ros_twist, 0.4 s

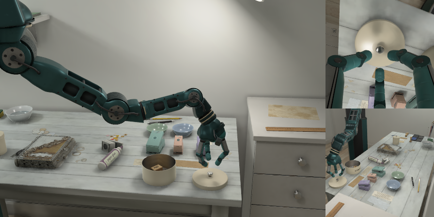R 609 -282 84, 0 0 -100, -53 85 0, 34, tips 0 -25 153, 22 13 152, -22 13 152. Camera -191 -1122 749, 54 76 -37, 81 -59 -3

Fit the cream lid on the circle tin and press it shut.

twist: {linear: {x: -0.007, y: -0.005, z: -0.093}, angular: {x: 0.00, y: 0.00, z: 0.00}}
gripper: {position: 0.033}
thumb: {thumb_x: 0.000, thumb_y: 0.000, thumb_z: 0.000}
index: {index_x: 0.000, index_y: 0.000, index_z: 0.000}
middle: {middle_x: 0.000, middle_y: 0.000, middle_z: 0.000}
